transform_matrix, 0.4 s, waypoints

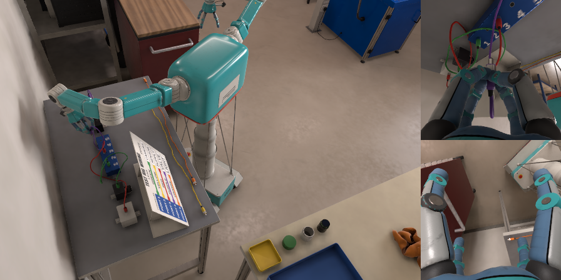R 283 -392 318, 0 0 -100, 0 100 0, 126, tips 0 -73 123, 72 0 123, 0 72 123, -72 0 123. L 272 598 226, -47 -8 -88, 74 -58 -34, 5, tips 0 3 120, 6 0 122, 0 -15 121, -15 0 122. Base. Camera -699 1113 1419, 32 -54 -78, -82 -57 6
right matrix: -1.000 0.000 -0.001 0.283 0.000 1.000 0.000 -0.392 0.001 0.000 -1.000 0.318; gripper: 0.126; thumb: 0.000 -0.073 0.123; index: 0.072 0.000 0.123; middle: 0.000 0.072 0.123; ring: -0.072 0.000 0.123
left matrix: 0.480 0.742 -0.468 0.272 0.812 -0.578 -0.084 0.598 -0.333 -0.340 -0.880 0.226; gripper: 0.005; thumb: 0.000 0.003 0.120; index: 0.006 0.000 0.122; middle: 0.000 -0.015 0.121; ring: -0.015 0.000 0.122
base: 0.000 0.000 0.000

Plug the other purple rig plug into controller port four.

right matrix: -1.000 0.000 -0.001 0.283 0.000 1.000 0.001 -0.392 0.001 0.001 -1.000 0.318
left matrix: 0.615 0.513 -0.599 0.287 0.665 -0.745 0.044 0.563 -0.423 -0.426 -0.800 0.199; gripper: 0.000; thumb: 0.000 -0.013 0.108; index: -0.023 0.000 0.098; middle: 0.000 0.012 0.102; ring: 0.013 0.000 0.102
